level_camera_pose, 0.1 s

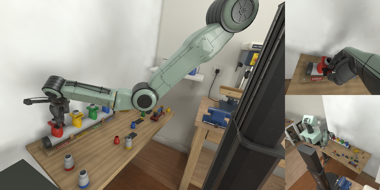R -386 433 590, 0 100 0, -45 0 89, 13, tips 20 39 148, 31 71 150, 8 71 150, -14 51 68. Base. Camera 610, 4 38 92, 99 -10 0
R403608397500600500455500589013t500500500i500500500m500500500r500500500 B500500500

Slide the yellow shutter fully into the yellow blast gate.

R406602400500600500453500588015i500503500m500502500r500497508
